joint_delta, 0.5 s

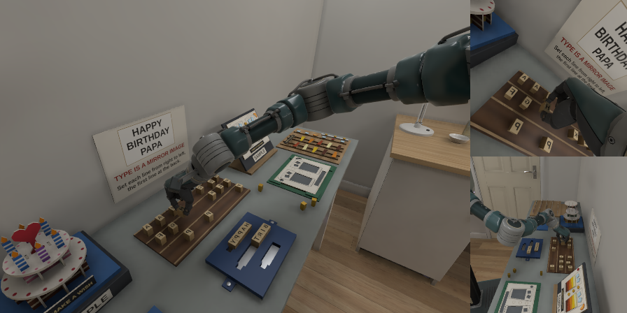R joints 61 40 -84 92 30 -67 79, 612 -147 851, 0 0 -100, 97 -26 0, 7, tips 15 31 124, 15 63 125, 6 43 68, -10 40 60, -21 40 54. Torso joints 750. Base. Camera 344 265 1284, 24 -84 -49, -96 -28 1

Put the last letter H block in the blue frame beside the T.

R501551503661518395554493t501512497i502489497m500500496r500501498l500501497
